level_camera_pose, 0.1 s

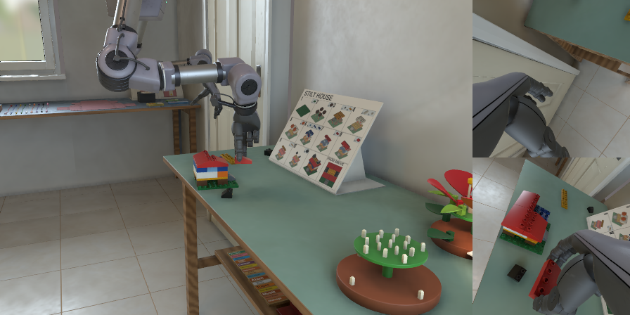R 11 306 1145, 0 97 -24, 4 24 97, 57, tips 16 10 124, 24 83 125, 5 82 125, -12 43 55, -28 40 51. L -143 277 1840, -49 85 20, -87 -48 -13, 96, tips 15 12 123, 26 -105 124, 5 -106 125, -16 -106 122, -39 -101 104. Base. Camera 428, 0 26 97, 100 0 0
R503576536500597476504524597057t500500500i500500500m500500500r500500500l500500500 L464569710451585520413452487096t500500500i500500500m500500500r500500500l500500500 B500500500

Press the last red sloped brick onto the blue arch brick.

R500574543503597476490525596042t504541489i498479496m500478494 Ll500499499
